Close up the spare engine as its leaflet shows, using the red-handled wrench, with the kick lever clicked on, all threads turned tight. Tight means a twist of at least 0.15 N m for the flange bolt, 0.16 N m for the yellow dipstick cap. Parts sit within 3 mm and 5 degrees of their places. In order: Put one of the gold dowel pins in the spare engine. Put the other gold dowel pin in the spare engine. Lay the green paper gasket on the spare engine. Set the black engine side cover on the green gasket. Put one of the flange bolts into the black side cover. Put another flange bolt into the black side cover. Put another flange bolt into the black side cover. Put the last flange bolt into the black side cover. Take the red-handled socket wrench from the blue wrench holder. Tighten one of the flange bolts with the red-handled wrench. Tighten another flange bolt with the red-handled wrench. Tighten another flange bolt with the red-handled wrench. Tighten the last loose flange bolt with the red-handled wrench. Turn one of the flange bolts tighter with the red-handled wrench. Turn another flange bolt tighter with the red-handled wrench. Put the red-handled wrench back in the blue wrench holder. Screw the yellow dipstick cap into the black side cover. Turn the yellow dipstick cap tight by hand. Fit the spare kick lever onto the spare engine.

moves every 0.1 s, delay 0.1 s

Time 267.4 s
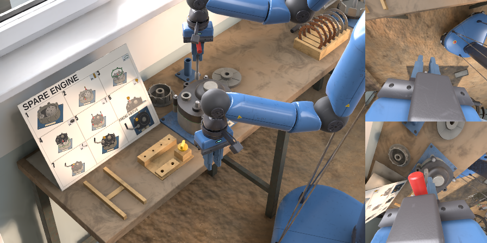C545 R502806627500600500599500515009e583758632 L514814518500600500588500547019e591773527

R465500466500467501500
R472500473499473501500
R479499480499480501500
R489499489499489501500
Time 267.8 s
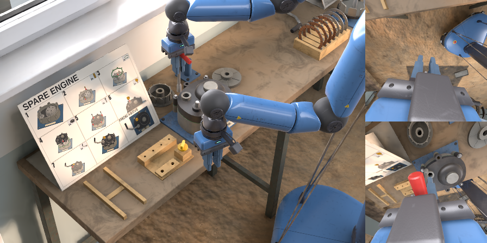C545 R488807613500600500582500558009e568744625 L513814518500600500588500547019e591773527

R497499497500496500500
hold
hold
R501503501
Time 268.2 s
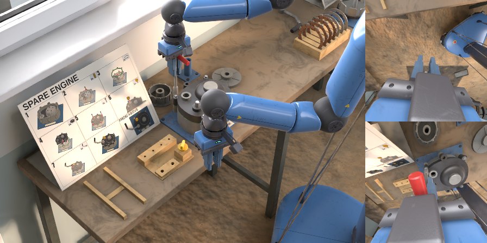C545 R486807611500600500577500563009e565740623 L514814518500600500588500547019e591773527

R500506501
R500506500
R500504500
R501504500
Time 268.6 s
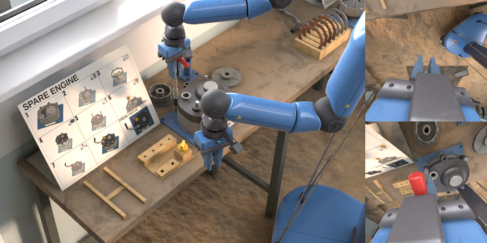C545 R486810611500600500577500563009e564739623 L514814518500600500588500547019e591773527

R501504501
hold
hold
hold
